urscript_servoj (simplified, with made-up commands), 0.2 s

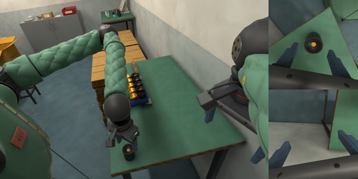R joints 112 67 -93 115 -75 102 -130, 654 -380 319, 0 0 -100, 0 100 0, 110. L joints 96 15 -98 126 90 -82 141, 468 -133 94, 0 0 -100, -49 87 0, 68. Torso joints 581. Base. Camera 396 -490 638, 29 74 -61, 89 -44 -12
right: servoj([1.9591, 1.1616, -1.6269, 2.0085, -1.3084, 1.7745, -2.2720])
right: rq_move(0)
left: servoj([1.6702, 0.2603, -1.7057, 2.2037, 1.5751, -1.4255, 2.4547])
left: rq_move(97)
set_torso([0.581])
set_base([0.000, 0.000, 0.0000])

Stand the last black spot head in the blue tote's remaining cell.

right: servoj([1.9589, 1.1608, -1.6270, 2.0078, -1.3084, 1.7745, -2.2720])
left: servoj([1.6547, 0.2615, -1.7217, 2.2034, 1.5514, -1.4177, 2.4551])
set_base([0.000, 0.000, 0.0003])
